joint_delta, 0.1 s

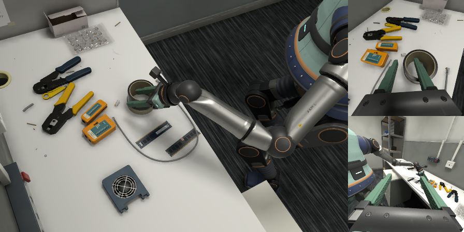R joints 46 32 -18 87 -52 90 -60, 438 -106 315, -22 97 -7, 97 23 4, 80. L joints 29 48 -22 87 -129 53 3, 611 368 73, 73 -14 -67, -18 -98 1, 45. Torso joints 276. Camera 403 996 1016, 6 -54 -84, -96 -28 11

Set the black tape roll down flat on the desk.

L495490494482495480491500
